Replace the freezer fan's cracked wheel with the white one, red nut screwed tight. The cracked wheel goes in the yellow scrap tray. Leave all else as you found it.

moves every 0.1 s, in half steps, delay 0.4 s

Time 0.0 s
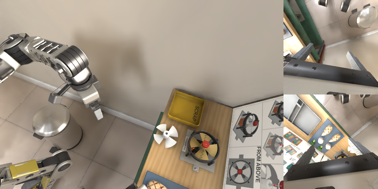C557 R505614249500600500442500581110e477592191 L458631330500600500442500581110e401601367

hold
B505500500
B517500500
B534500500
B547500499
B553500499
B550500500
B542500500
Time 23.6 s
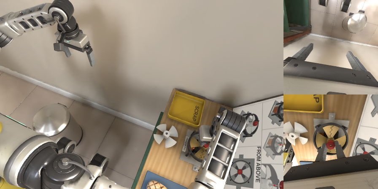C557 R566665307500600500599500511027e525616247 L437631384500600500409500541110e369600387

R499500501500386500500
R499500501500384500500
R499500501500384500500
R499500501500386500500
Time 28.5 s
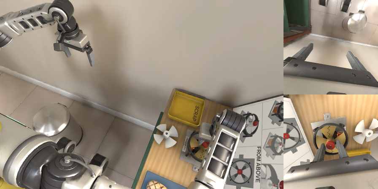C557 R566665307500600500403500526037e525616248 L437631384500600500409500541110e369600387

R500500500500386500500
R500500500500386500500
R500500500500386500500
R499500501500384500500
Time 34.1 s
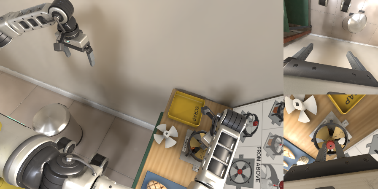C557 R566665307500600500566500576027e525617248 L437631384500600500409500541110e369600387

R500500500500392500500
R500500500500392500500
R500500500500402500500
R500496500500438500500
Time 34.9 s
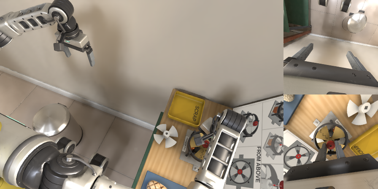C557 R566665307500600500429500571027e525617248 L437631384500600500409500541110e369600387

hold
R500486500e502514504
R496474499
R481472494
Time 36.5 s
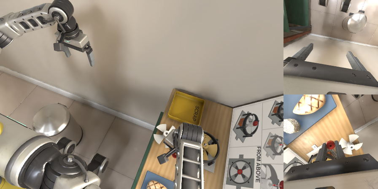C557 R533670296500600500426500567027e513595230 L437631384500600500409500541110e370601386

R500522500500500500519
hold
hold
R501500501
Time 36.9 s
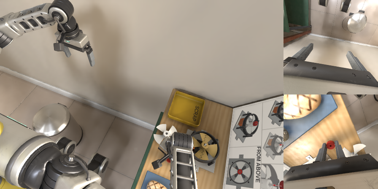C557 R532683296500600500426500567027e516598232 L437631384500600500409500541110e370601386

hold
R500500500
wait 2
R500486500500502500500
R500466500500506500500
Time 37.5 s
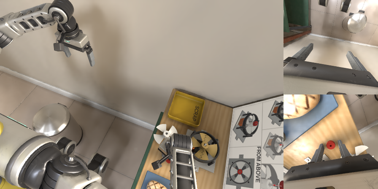C557 R532684296500600500426500567046e516598233 L437631384500600500409500541110e370601386

R501438501500512500500
R506420503500518500500e483486480
R522414506500524500500
R543422512500526500500
R568446523500526500500
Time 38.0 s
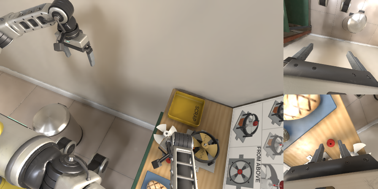C557 R532675296500600500430500572046e514596231 L437631384500600500409500541110e370601386

R587472529500524500500
R598492532499522501500
R597500530500520500500
R585508528500518500500
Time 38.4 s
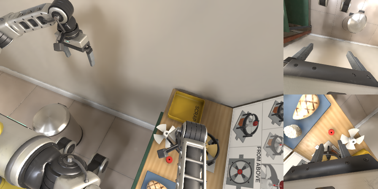C557 R541661298500600500443500582046e515597231 L437631384500600500409500541110e370601386

R571516523499516499500
R543534515499510499500
R520546507500504497500
R507540501
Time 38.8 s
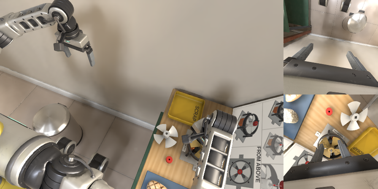C557 R560660305499600501456499590046e524613243 L437631384500600500409500541110e370601386

R503524500
R500510500
hold
hold
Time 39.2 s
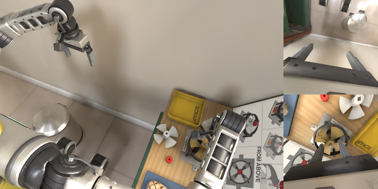C557 R566668307500600500461500592046e525619248 L437631384500600500409500541110e369601386

R500500500500500500460
R500500500500500500460
R500500500500500500472
hold
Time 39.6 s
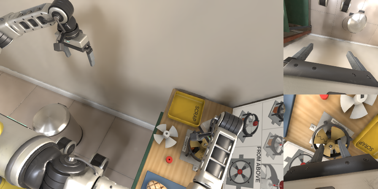C557 R566669307500600500460500592046e525619247 L437631384500600500409500541110e370601386

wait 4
R500482500
R500464500
R500444500
R500436503
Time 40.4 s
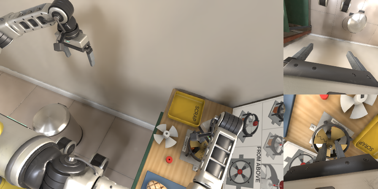C557 R566669307500600500460500592027e525619247 L437631384500600500409500541110e370601386

R497448519
R492470541
R490490571e511534574
R484502596e510520587
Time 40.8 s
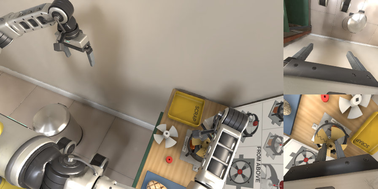C557 R566658307500600500460500592027e526619249 L437631384500600500409500541110e370601386

R480506609e506504589
R482506610e503488589
R483506609e498486592
R483510606
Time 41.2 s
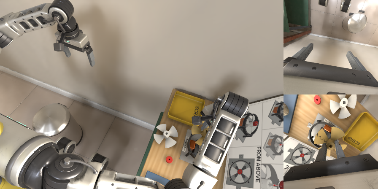C557 R564655321500600500461500592027e528625264 L437631384500600500409500541110e370601386

R484524596
R487540577
R493546547
R495542520
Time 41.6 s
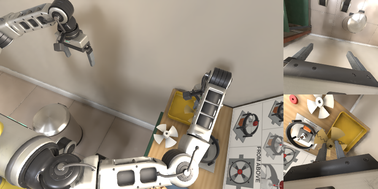C557 R560656344500600500461500592027e527623284 L437631384500600500409500541110e370601386

R499524504
hold
hold
R500516500
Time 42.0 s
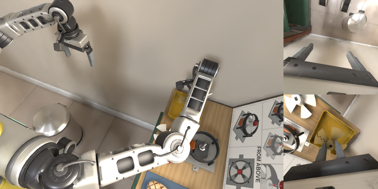C557 R558666355500600500461500592027e524626293 L437631384500600500409500541110e370601386

R499536501
R499554501
R499558501
R500544500
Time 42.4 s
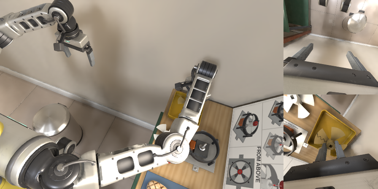C557 R558667355500600500460500592027e524627293 L437631384500600500409500541110e370601386

R500524500500500500519
R500508500
hold
hold
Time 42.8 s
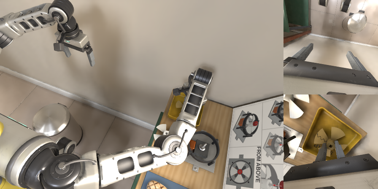C557 R557678355500600500460500592027e524631292 L437631384500600500409500541110e370601386

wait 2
R500488500500506500500
R499472499500512500500
R494450492500524500500
R485440481500534500500
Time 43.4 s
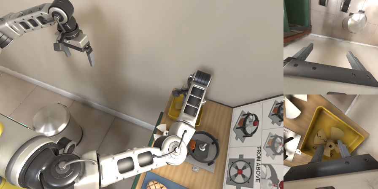C557 R557679355500600500460500592046e524631292 L437631384500600500409500541110e370601386

R467452459500540500500
R451474440500540500500
R444492428500540500500
R439498424499540501500
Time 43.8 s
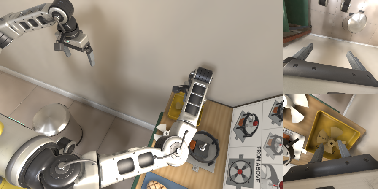C557 R556670354500600500476500597046e525629290 L437631384500600500409500541110e370601386

R438500423500540503500
R438500423500540503500
R441502428499536501500
R450504439499532501500
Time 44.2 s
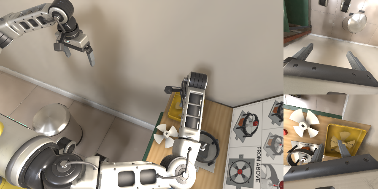C557 R545666340501600500506500600046e527628271 L437631384500600500409500541110e370601386

R467512459500522503500
R482518478500510503500
hold
R499504499
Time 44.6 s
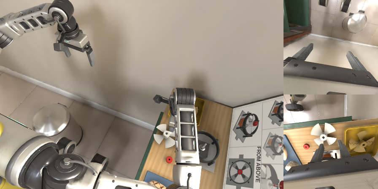C557 R532667323501600500534500594046e526622253 L437631384500600500409500541110e370601386

R500500500500500500500
hold
R500504500
R500514500
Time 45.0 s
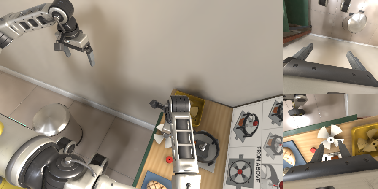C557 R530669322500600500536500593046e526620250 L437631384500600500409500541110e370601386

R500526500
R500542500
R500550500
R500540500
R500522500
hold
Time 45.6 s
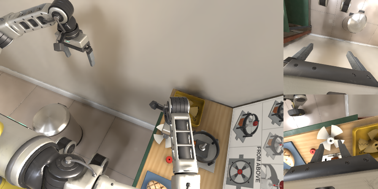C557 R530673322500600500536500593046e526621250 L437631384500600500409500541110e370601386

R500502500
hold
R500500500500500500460
R500500500500500500460
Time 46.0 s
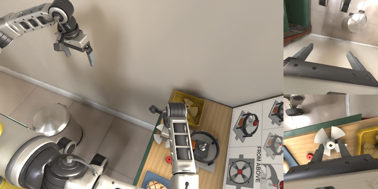C557 R530680322500600500536500593046e526621250 L437631384500600500409500541110e370601386

R500500500500500500463
hold
hold
hold
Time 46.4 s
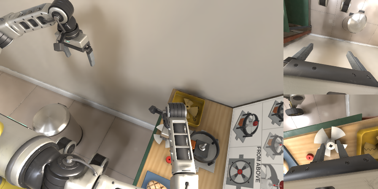C557 R530680322500600500536500593027e526621250 L437631384500600500409500541110e370601386

R500484500500494500500
R500462500500488500500
R500432500500478500500
R503412500500468500500
R512406495500462500500
R530416487499460501500
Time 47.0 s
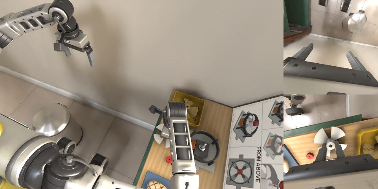C557 R530676322500600500532500595027e526621250 L437631384500600500409500541110e370601386

R558446474499460501500
R583474464500460500500
R597492458499460499500
R600498458499460499500
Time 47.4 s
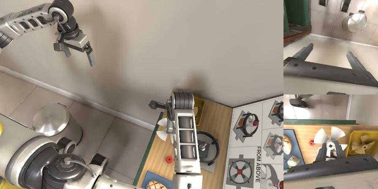C557 R533658321500600500506500600027e526619250 L437631384500600500409500541110e370601386

R596502459500464497500
R587504463501468499500
R561510474500478497500
R532518488499488499500
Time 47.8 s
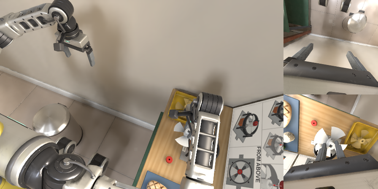C557 R552654313499600500477500597027e525617248 L437631384500600500409500541110e370601386

R511514497499494499500
hold
R500500500
hold
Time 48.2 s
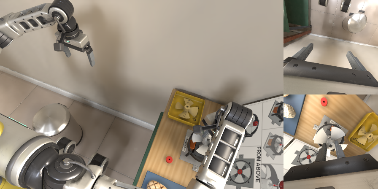C557 R566656307500600500461500592027e526618249 L437631384500600500409500541110e370601386

R500502500
R500508500
R500514500
R500518500
R500522500
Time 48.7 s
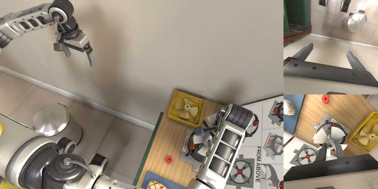C557 R566657307500600500460500592027e526618249 L437631384500600500409500541110e370601386

R501524499
R501524499
R500530500
R499534501
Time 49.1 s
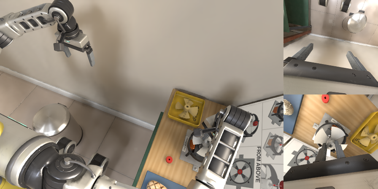C557 R566661307500600500460500592027e525618248 L437631384500600500409500541110e370601386

R500528500
R500516500
R500508500
hold
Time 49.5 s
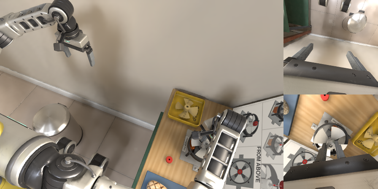C557 R566667307500600500460500592027e525618248 L437631384500600500409500541110e370601386

R500502500
hold
R500502500500500500519
hold
hold
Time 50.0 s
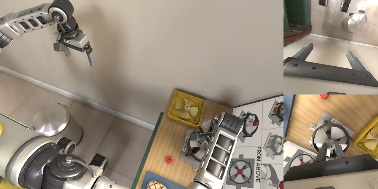C557 R566669307500600500460500592027e525618247 L437631384500600500409500541110e370601386

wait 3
R500486500
R500470500
R493454499
R483450495
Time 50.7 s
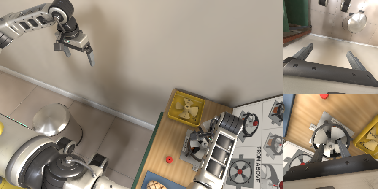C557 R566669307500600500460500592046e525618247 L437631384500600500409500541110e370601386

R458468487
R434490478
R415504472
R406510470
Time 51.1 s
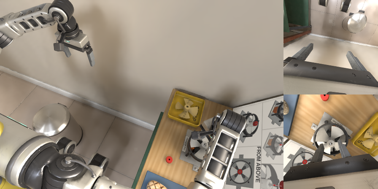C557 R565662307500600500460500592046e525617247 L437631384500600500409500541110e370601386

R405516468
R409524469
R428544478
R453562487
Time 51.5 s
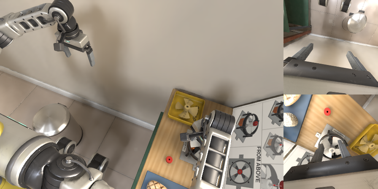C557 R551660302501600500460500592046e519605235 L437631384500600500409500541110e370601386

R477560493
R493542496
R500520500
hold
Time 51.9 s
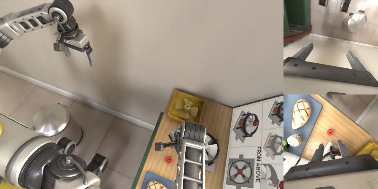C557 R533669296500600500460500592046e514598229 L437631384500600500409500541110e370601386

R500500500
hold
R500502500
R500510500
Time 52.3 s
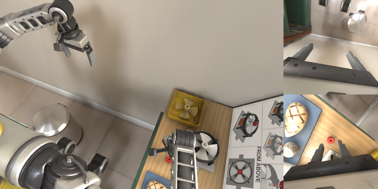C557 R532675296500600500460500592046e514598229 L437631384500600500409500541110e370601386

R499522499
R499534499
R497540500
R500532500
R500518500
R500508500
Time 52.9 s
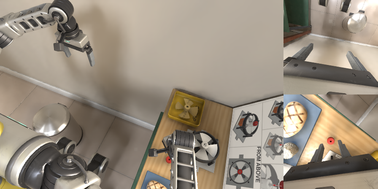C557 R532678296500600500460500592046e515599230 L437631384500600500409500541110e370601386

R500502500
hold
R500498500500500500460
R500500500500500500460
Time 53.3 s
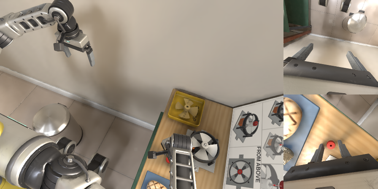C557 R532684296500600500460500592046e516600231 L437631384500600500409500541110e370601386

R500500500500500500463
hold
hold
hold
